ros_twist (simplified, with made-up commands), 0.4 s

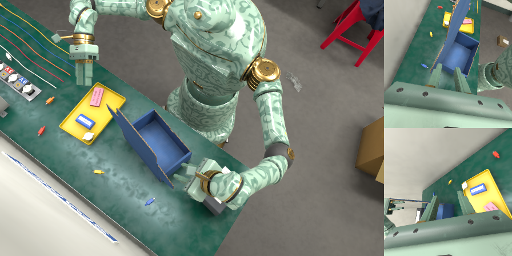R 574 -220 217, 68 51 -53, 12 -78 -61, 46. L 614 232 234, 4 -68 -73, -100 -7 2, 30. Base. Camera 808 323 1078, -36 -17 -92, -60 79 9

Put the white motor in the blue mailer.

right_twist: {linear: {x: 0.077, y: 0.058, z: -0.115}, angular: {x: -0.66, y: 0.28, z: 0.06}}
right_gripper: {position: 0.046}
left_twist: {linear: {x: 0.061, y: 0.005, z: -0.005}, angular: {x: 0.54, y: -0.07, z: -0.43}}
left_gripper: {position: 0.030}
cmd_vel: {linear: {x: 0.000, y: 0.000}, angular: {z: 0.000}}
